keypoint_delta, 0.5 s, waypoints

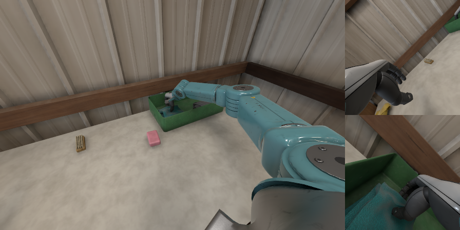R -18 473 683, -5 99 11, -43 -12 89, 35, tips 16 21 124, 21 70 125, 4 71 126. L -464 332 66, -16 91 37, 35 41 -85, 38, tips 15 -21 125, 21 -73 125, 4 -73 125. Base. Head -42 38. Camera 509, 0 61 79, 100 0 0

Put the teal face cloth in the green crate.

R502491497505502488494499510t499492500i500505500m500504500 L500500500498498504501502496t500500500i500500500m500500500 B500500500
